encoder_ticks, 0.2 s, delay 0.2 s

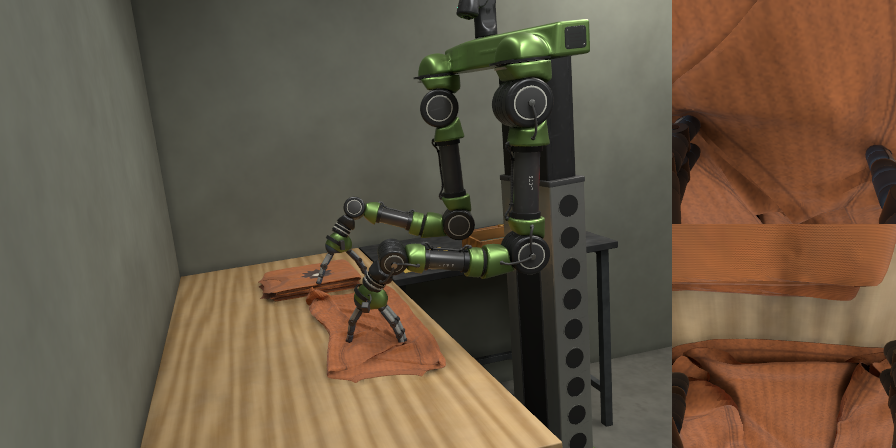R joints 25 -11 120 18 -73 154, 426 -349 69, 0 0 -100, -100 -3 0, 126, tips 0 -84 141, 12 83 143, -12 82 143. L joints -15 -4 105 15 -65 157, 481 90 20, -1 0 -100, 81 -59 -1, 126, tips 0 75 146, 12 -73 147, -12 -74 146. Torso joints 648. Base. Camera 956 1495 646, -27 -94 -20, -95 30 -12
2337,1928,3414,2251,1213,3796,126,0,-84,141,12,83,143,-12,82,143,1882,2005,3245,2219,1313,3830,126,0,75,146,12,-73,147,-12,-74,146,648,0,0,2048

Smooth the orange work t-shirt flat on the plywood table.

2324,1933,3443,2245,1180,3811,126,0,-84,141,12,83,142,-12,82,143,1884,2002,3243,2223,1319,3826,126,0,74,146,12,-74,146,-12,-74,146,647,0,0,2048
